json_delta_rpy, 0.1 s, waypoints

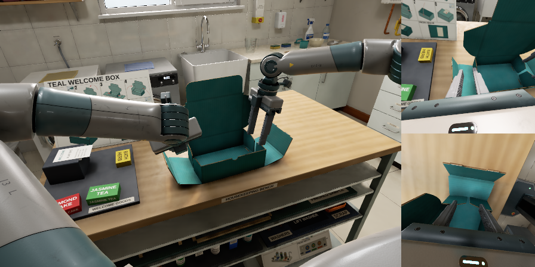R 675 -145 84, 0 15 -99, -100 -9 -1, 69. L 629 149 135, 72 -12 -69, 4 -98 21, 29. Base. Camera 17 220 539, 84 -20 -51, -26 -97 -5

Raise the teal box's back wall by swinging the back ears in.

{"right": {"position": {"x": -3.0, "y": -0.2, "z": -13.5}, "rotation": {"roll": -0.5, "pitch": 0.1, "yaw": 0.3}}, "left": {"position": {"x": -21.7, "y": 83.6, "z": -12.3}, "rotation": {"roll": -20.5, "pitch": 13.9, "yaw": -8.4}, "grip": 0.38}, "base": {"forward": -0.2, "left": 0.1, "turn_left": 0.1}}
